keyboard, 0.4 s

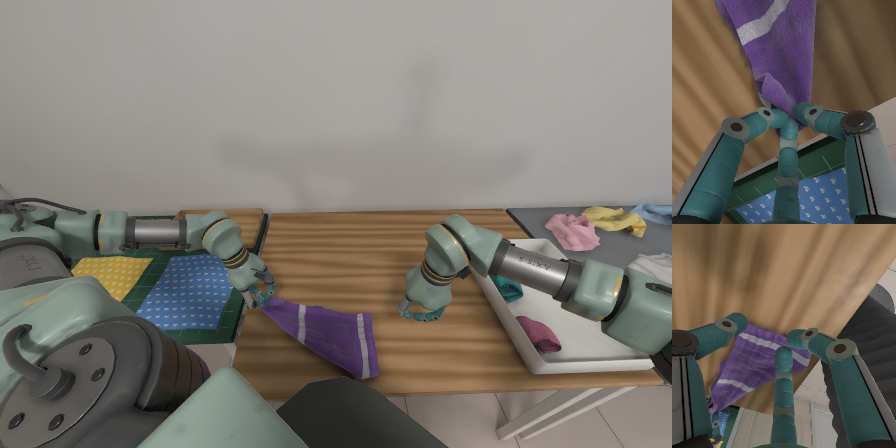R 178 523 320, -7 99 7, -13 6 -99, 31, tips 0 -47 146, 10 6 147, -10 6 147. L -194 587 405, 26 97 -2, -5 0 -100, 4, tips 0 20 146, 4 -1 145, -5 3 147. Base. Head 37 39. Camera 1442, 0 63 77, 100 0 0

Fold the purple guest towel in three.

R> a12 f5 w1 q1 L> f1 z11
